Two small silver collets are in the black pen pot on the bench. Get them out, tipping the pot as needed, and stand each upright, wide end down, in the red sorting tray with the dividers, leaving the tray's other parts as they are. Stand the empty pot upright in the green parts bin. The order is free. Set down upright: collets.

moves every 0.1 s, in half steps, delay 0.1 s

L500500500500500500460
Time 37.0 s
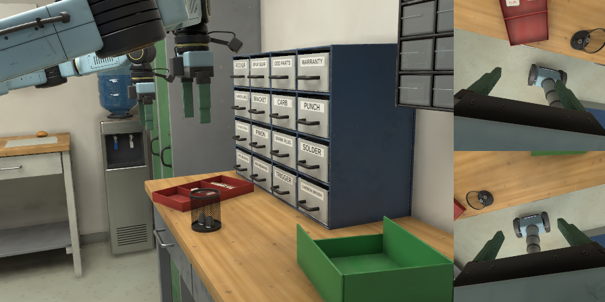C511 R483525467500600500533500406110e466482395 L439541570500600500533500406110e366497581

L506502494500504500460
L514508486501512501460
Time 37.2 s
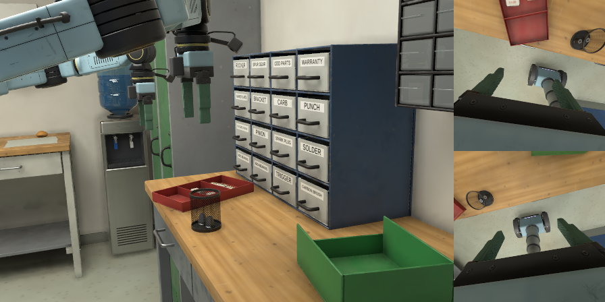C511 R483525467500600500533500406110e466482395 L439541570500600500533500406093e366497581

L524514476500520503460
L534518469500526503460
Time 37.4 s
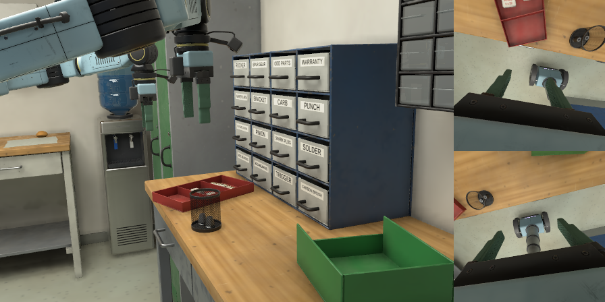C511 R483525467500600500533500406110e466482395 L441542568499600501527501404064e368497580

L539520463500530503468
L542522457500534503500
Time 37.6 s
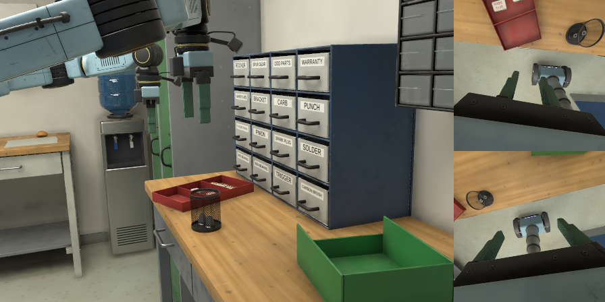C511 R483525467500600500533500406110e466482395 L445544564498600501517501402036e372498579

L544522456501536504500
L545524457503536503500
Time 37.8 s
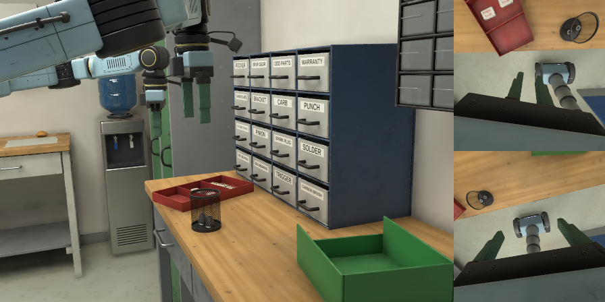C511 R483525467500600500533500406110e466482395 L450546559497600501504501400025e378498577

L544524459501534501500
L544522459500534503500
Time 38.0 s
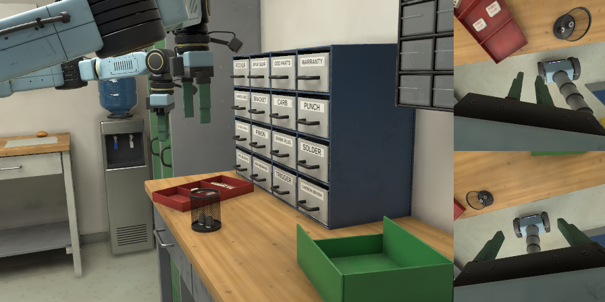C511 R483525467500600500533500406110e466482395 L455549555496600502491502400025e384499575

L544522459501536504500e554502469
L545522457501536504500e551498466
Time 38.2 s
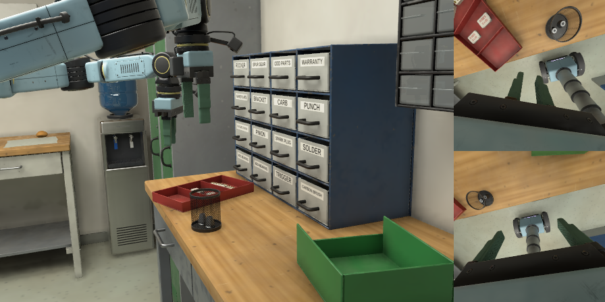C511 R483525467500600500533500406110e466482395 L459551550495600503478502402025e390500572

L544524456500534503500
L542522457500534503500
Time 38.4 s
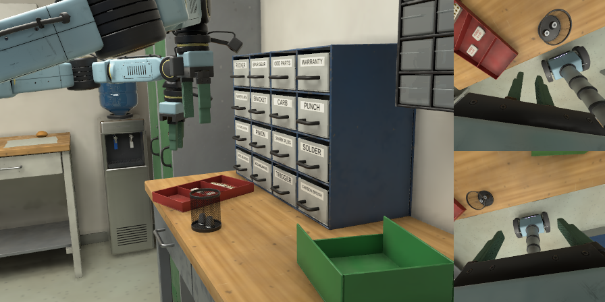C511 R483525467500600500533500406110e466482395 L464554546493600504465502406025e396500568

L544522459501536501500
L545522457501536501500
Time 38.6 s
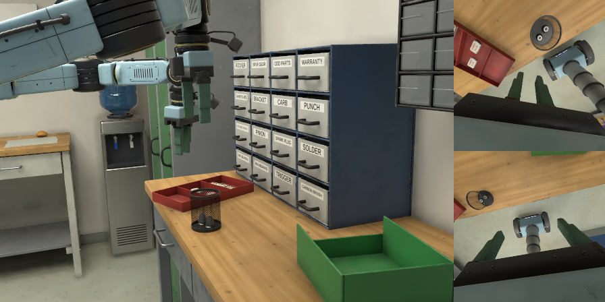C511 R483525467500600500533500406110e466482395 L469556541493600505453501412025e401501564

L545528457501536504500
L544534459501534504500
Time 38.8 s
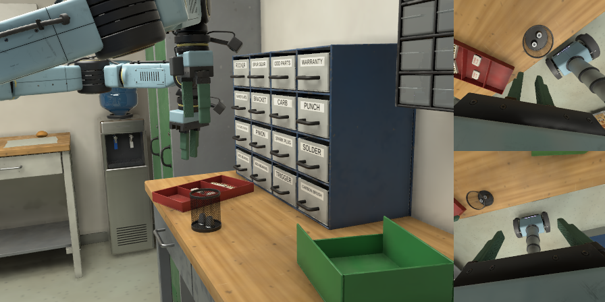C511 R483525467500600500533500406110e466482395 L474559537493600507441501419025e407502559

L539546463501530501500
L531558472500524500500
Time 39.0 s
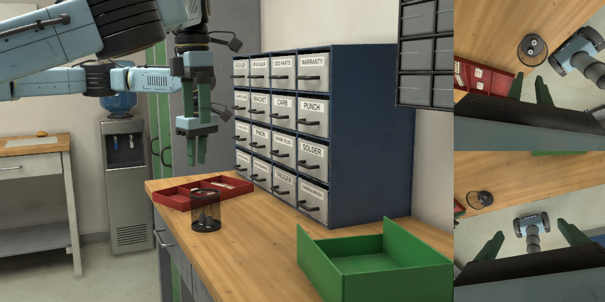C511 R483525467500600500533500406110e466482395 L478563532492599508432500427025e412504553

L518556484500516500500
L508544491
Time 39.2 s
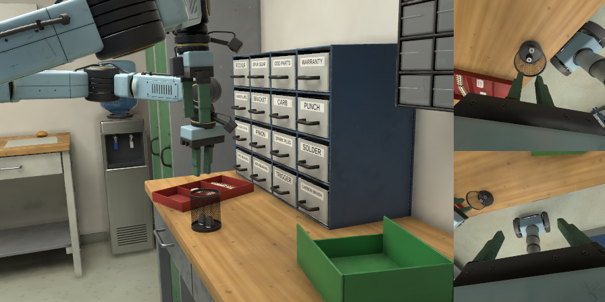C511 R483525467500600500533500406110e466482395 L481570529492599509426500433025e415507549

L503526497
L500512500500500500500
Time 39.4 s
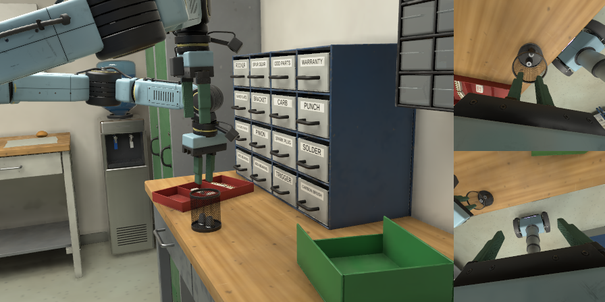C511 R483525467500600500533500406110e466482395 L482574529492599509425500434025e416510547

hold
hold
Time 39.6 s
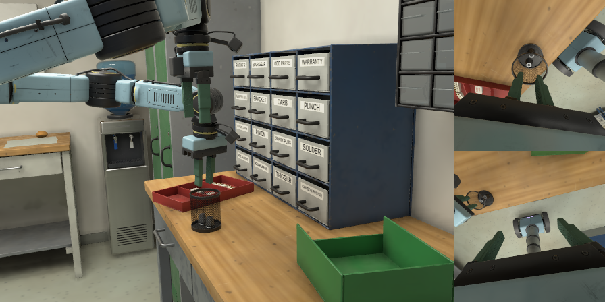C511 R483525467500600500533500406110e466482395 L482574529492599509425500434025e416511547

L500502500
L499516501e501500499
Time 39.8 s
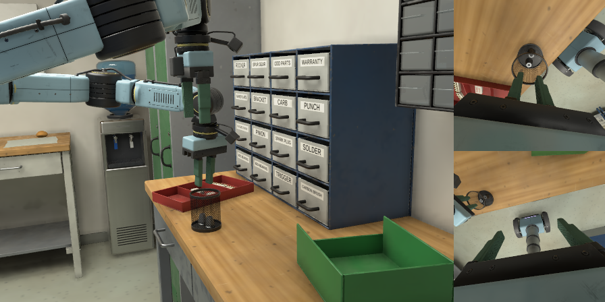C511 R483525467500600500533500406110e466482395 L482574529492599509425500434025e416511547

L497534503
L497550503
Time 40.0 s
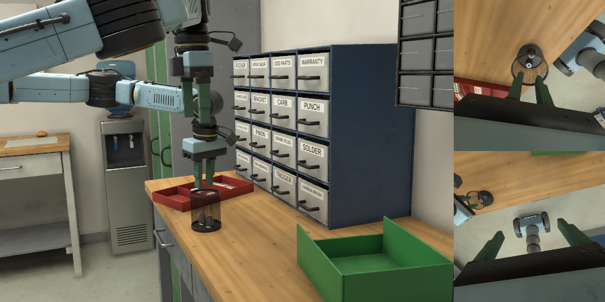C511 R483525467500600500533500406110e466482395 L482577529492599509425500434025e416511547

L496560504
L496562507
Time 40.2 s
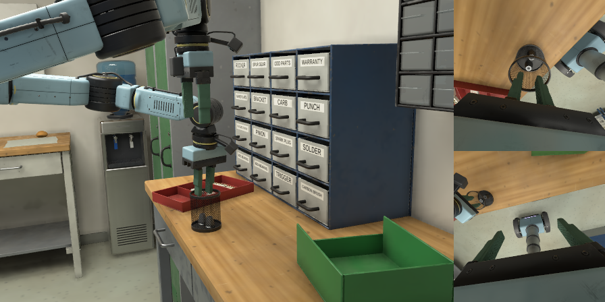C511 R483525467500600500533500406110e466482395 L481583530492599509425500434025e416513546

L494560506
L496550504
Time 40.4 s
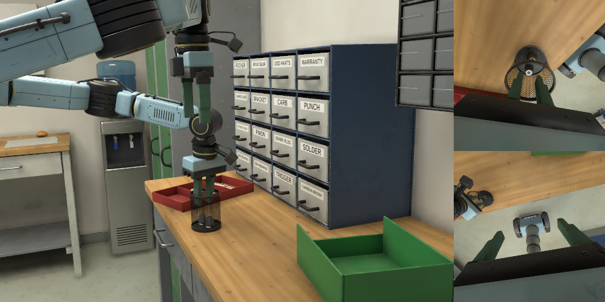C511 R483525467500600500533500406110e466482395 L481590530492599509425500434025e416517546

L497540503
L497530503
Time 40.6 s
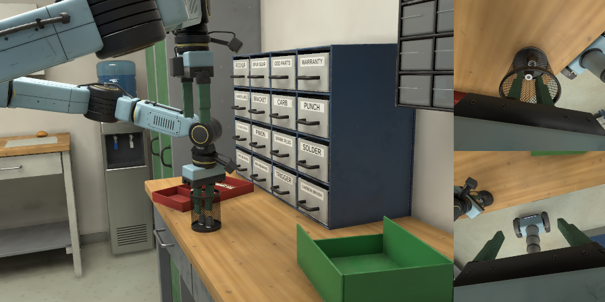C511 R483525467500600500533500406110e466482395 L481595531492599509425500434025e416520545

L497524503
L499514501
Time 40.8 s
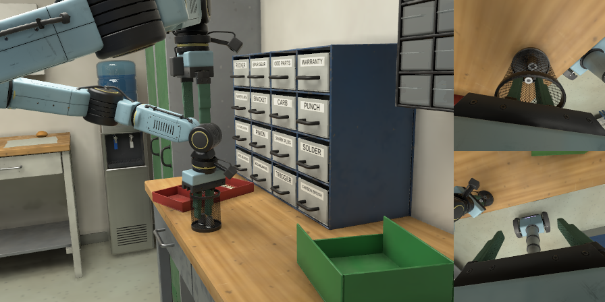C511 R483525467500600500533500406110e466482395 L480598531492599509425500434025e416522545

hold
hold
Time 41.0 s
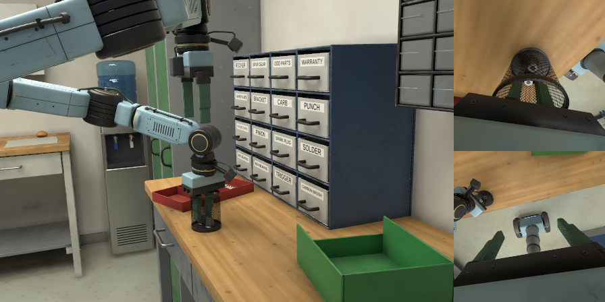C511 R483525467500600500533500406110e466482395 L480599531492599509425500434025e416523544

L500500500500500500489
hold
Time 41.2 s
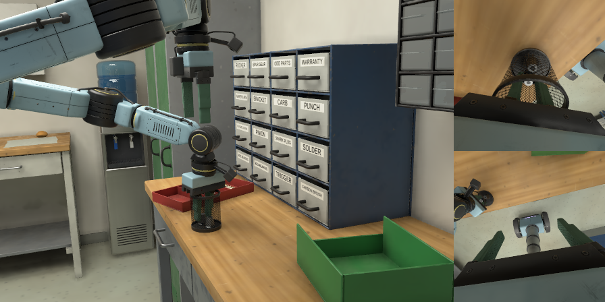C511 R483525467500600500533500406110e466482395 L480599531492599509425500434024e416523544

hold
hold
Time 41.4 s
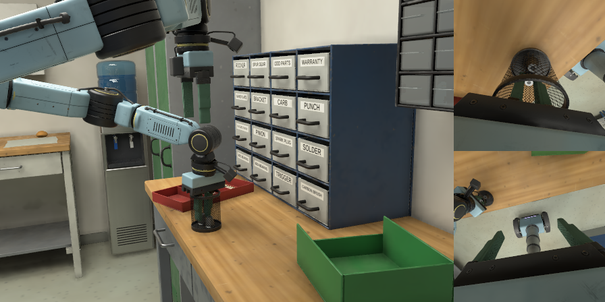C511 R483525467500600500533500406110e466482395 L480599531492599509425500434019e416523544

L500500500500500500493
L500500500500500500504
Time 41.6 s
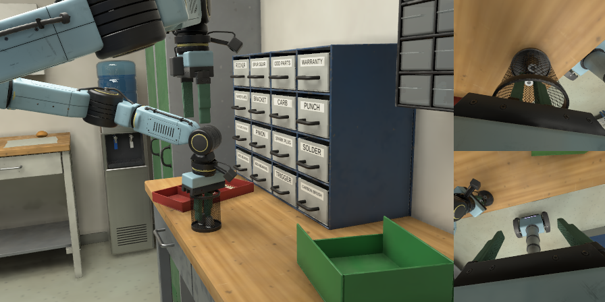C511 R483525467500600500533500406110e466482395 L480599531492599509425500434019e416523544

hold
hold
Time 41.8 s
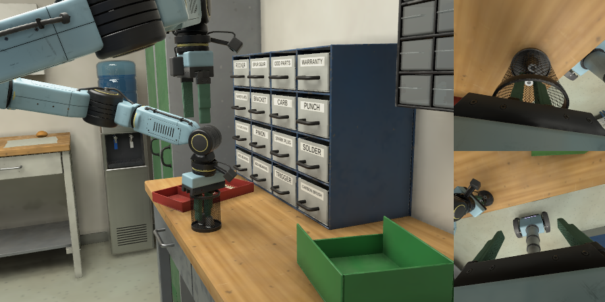C511 R483525467500600500533500406110e466482395 L480599531492599509425500434019e416523544

hold
hold
